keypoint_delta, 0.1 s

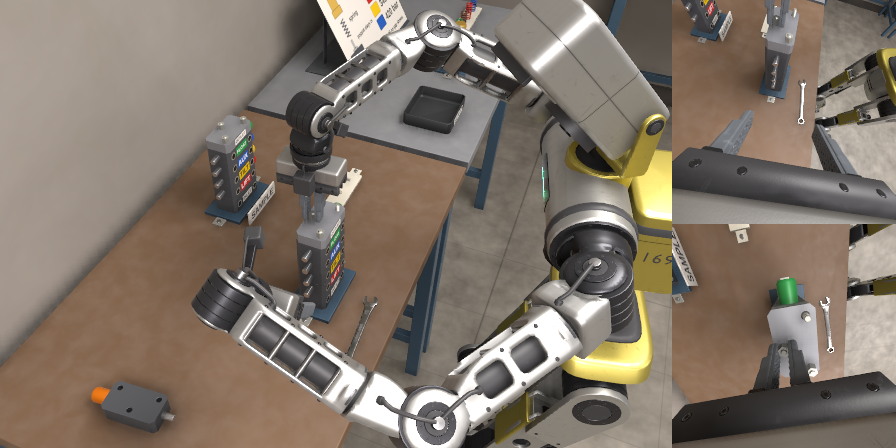R -38 795 853, 0 100 0, 94 0 -34, 13. L -79 775 636, 27 75 61, 92 0 -40, 79. Base. Camera 1856, 0 69 72, 100 0 0

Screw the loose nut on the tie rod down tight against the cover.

R500500500489500505512500496 L500500500500500500500500500 B500500500
